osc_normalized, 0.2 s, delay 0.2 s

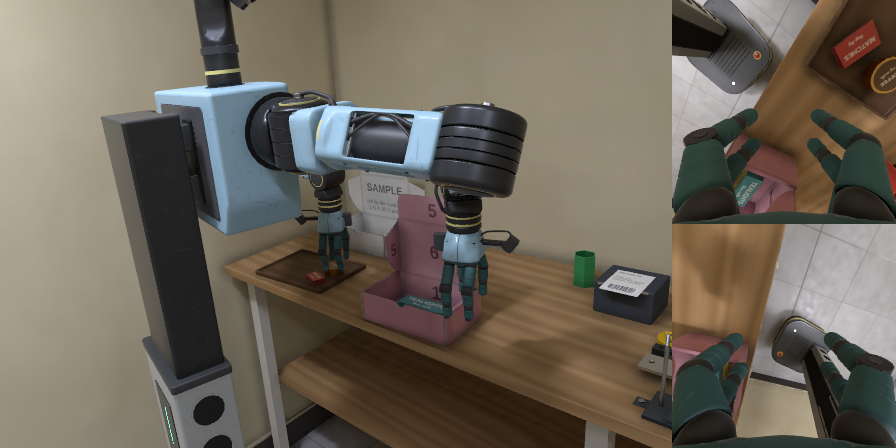R 332 -287 967, 0 0 -100, -87 -50 0, 84, tips 19 -50 131, 19 50 131, -19 50 131, -19 -50 131. L 331 161 913, 0 0 -100, 70 71 0, 54, tips 19 36 131, 19 -35 131, -19 -35 131, -19 35 131. Base. Camera -290 -918 1410, 48 82 -31, 84 -53 -10

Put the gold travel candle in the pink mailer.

[0.000, 0.000, 0.000, 0.000, 0.000, 0.000, -0.50, 0.000, 0.000, 0.000, 0.000, 0.000, 0.000, 0.000, 0.000, 0.000, 0.000, 0.000, 0.000, 0.067, 0.151, -0.001, 0.007, -0.004, 0.211, 0.01, 0.000, 0.000, 0.000, 0.000, 0.000, 0.000, 0.000, 0.000, 0.000, 0.000, 0.000, 0.000, 0.000, 0.000, 0.000]
